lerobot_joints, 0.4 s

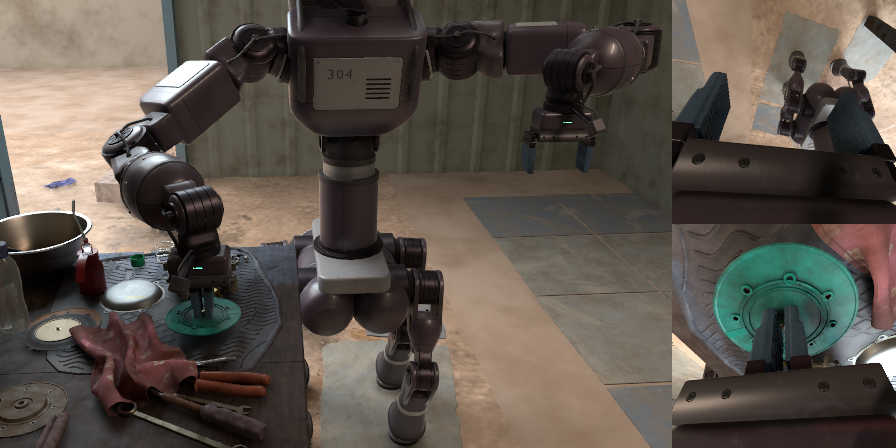R joints 62 52 -38 81 63 -92 32, 722 -310 805, -1 0 -100, 0 -100 0, 7. L joints 66 90 -42 123 93 -89 51, 553 337 986, 0 0 -100, 0 -100 0, 94. Torso joints 159. Camera 1677 -164 1341, -92 7 -38, 8 100 0
{"right_j1.pos": 62.0, "right_j2.pos": 51.9, "right_j3.pos": -37.5, "right_j4.pos": 80.9, "right_j5.pos": 63.1, "right_j6.pos": -92.3, "right_j7.pos": 31.6, "right_grip.pos": 7, "left_j1.pos": 65.9, "left_j2.pos": 89.7, "left_j3.pos": -42.0, "left_j4.pos": 122.7, "left_j5.pos": 93.0, "left_j6.pos": -88.5, "left_j7.pos": 51.1, "left_grip.pos": 100, "t1.pos": 159.4}

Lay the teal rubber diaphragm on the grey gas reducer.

{"right_j1.pos": 54.9, "right_j2.pos": 61.1, "right_j3.pos": -33.4, "right_j4.pos": 99.6, "right_j5.pos": 68.0, "right_j6.pos": -95.6, "right_j7.pos": 39.8, "right_grip.pos": 0, "left_j1.pos": 65.9, "left_j2.pos": 89.7, "left_j3.pos": -42.0, "left_j4.pos": 122.7, "left_j5.pos": 93.0, "left_j6.pos": -88.5, "left_j7.pos": 51.1, "left_grip.pos": 100, "t1.pos": 159.1}
